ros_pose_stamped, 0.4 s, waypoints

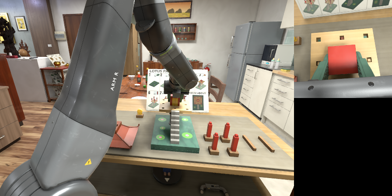R 616 -242 1036, 58 -1 -81, -1 -100 0, 46. Base. Camera -97 -183 1299, 93 11 -34, 11 -99 0
pose: {position: {x: 0.6163, y: -0.2418, z: 1.0356}, orientation: {x: 0.952, y: -0.007, z: 0.306, w: 0.003}}
gripper: {position: 0.0458}
base: {forward: 0.0000, left: 0.0000, turn_left: 0.000}

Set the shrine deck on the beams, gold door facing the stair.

pose: {position: {x: 0.6163, y: -0.2420, z: 1.0357}, orientation: {x: 0.952, y: -0.007, z: 0.306, w: 0.003}}
gripper: {position: 0.0597}
base: {forward: 0.0000, left: -0.0001, turn_left: 0.000}
